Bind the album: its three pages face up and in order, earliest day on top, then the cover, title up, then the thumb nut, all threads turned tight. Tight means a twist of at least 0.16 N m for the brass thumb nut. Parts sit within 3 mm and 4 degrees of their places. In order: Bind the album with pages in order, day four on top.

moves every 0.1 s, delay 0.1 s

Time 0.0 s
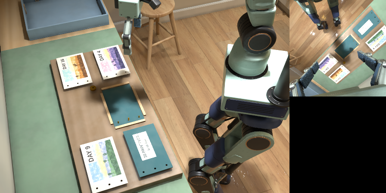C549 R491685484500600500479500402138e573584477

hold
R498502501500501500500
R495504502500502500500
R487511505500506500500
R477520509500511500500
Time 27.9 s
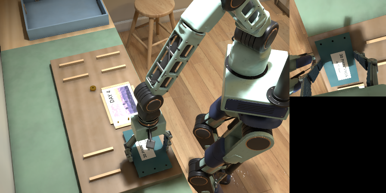C549 R503746411500600500405500468114e549605434

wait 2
R500495500
R500490502
R497483507
R493481516
R486486531
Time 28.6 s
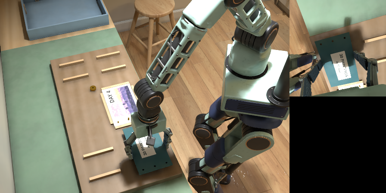C549 R502741413500600500405500468114e551602438

R481495544
R478499551
R477500553
R477500553
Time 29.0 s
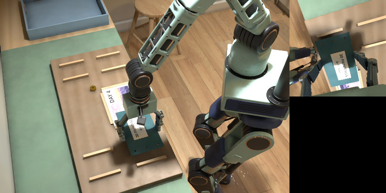C549 R494739432500600500405500468114e546600448

R477501554
R477501552
R478502549
R484507537
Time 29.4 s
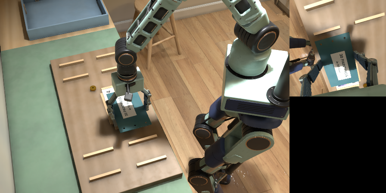C549 R484739455500600500405500468114e539602458

R491512523
R496512510
R498508502
R500504500
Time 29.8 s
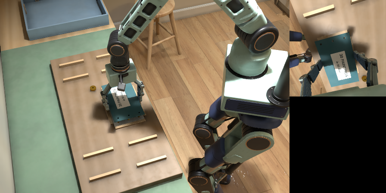C549 R481743464500600500405500468114e534605461

R500501500
hold
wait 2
R500501500
R500502500
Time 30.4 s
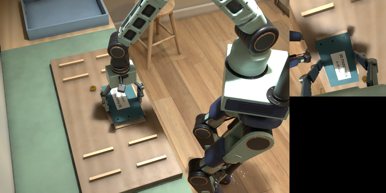C549 R480744464500600500405500468114e534605461

R500504500
R500506500500500499500
R500506500
hold
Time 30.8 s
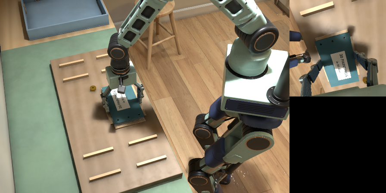C549 R480746464501600500405501468114e532606460

R500501500
hold
hold
hold
R500500500500500500524
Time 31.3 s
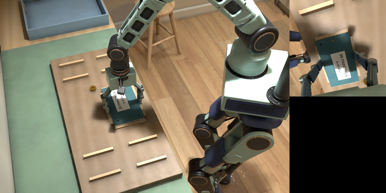C549 R480747464501600500405501468114e532606460

hold
hold
hold
hold
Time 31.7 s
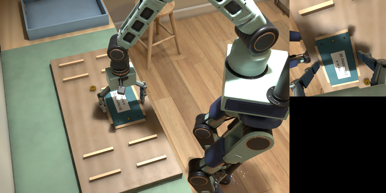C549 R480747464501600500405501468138e532606460

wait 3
R500496500
R498490501500498500500
R493481506500489500500
R485475511500479500460
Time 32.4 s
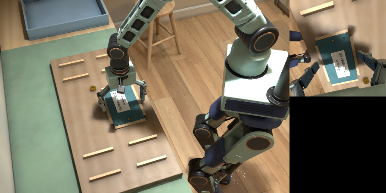C549 R480744464501600500406501465138e534604462

R477478517500467500460
R472487521500459500460
R468495524500455500460
R467499525499453500460
